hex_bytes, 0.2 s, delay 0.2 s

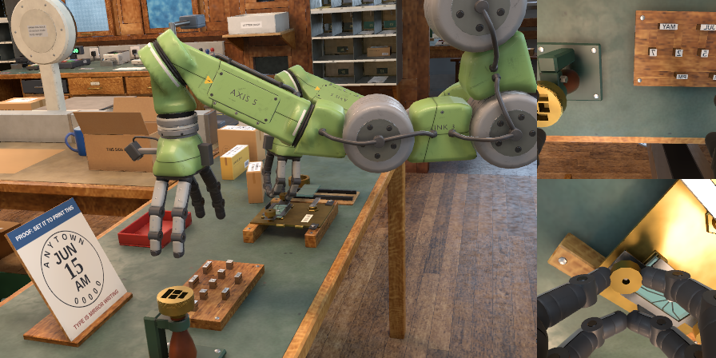R -10 470 1365, -20 97 -9, 39 0 -92, 19, tips 19 -17 147, 18 17 147, -18 7 143, -18 -7 143. L -146 350 880, 0 100 0, 33 0 94, 126, tips 18 74 147, 18 -74 147, -18 -74 147, -18 74 147. Base. Camera 535, -2 30 95, 100 7 0

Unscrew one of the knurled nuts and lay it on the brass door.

81585B7F16B9806277F7E80080080080080080080080E7FF8007F4803800800800800800800000800800800800800800800800800800800800800800800
